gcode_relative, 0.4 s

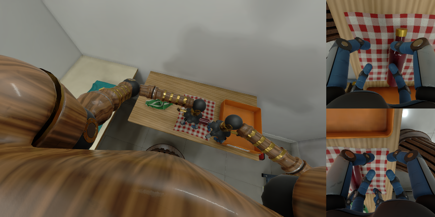R 380 -281 923, -1 0 -100, -69 72 0, 50, tips 0 -34 179, 35 0 179, 0 35 179, -35 0 179. L 442 -98 894, 1 -1 -100, 73 68 0, 75, tips 0 46 179, 47 0 179, 0 -48 179, -47 0 179. Base. Camera 94 15 1780, 40 13 -91, 30 -95 0

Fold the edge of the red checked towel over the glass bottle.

T1 G91 G1 X2.7 Y25.6 Z-30.5 A0.0 B0.0 C0.0 S49.8
T2 G91 G1 X-40.3 Y50.6 Z-9.0 A0.1 B-0.2 C0.5 S51.1
T2 M100 (thumb) 0.0 -5.0 -1.0
T2 M100 (index) -6.8 0.0 -1.4
T2 M100 (middle) 0.0 7.1 -1.5
T2 M100 (ring) 6.6 0.0 -1.4
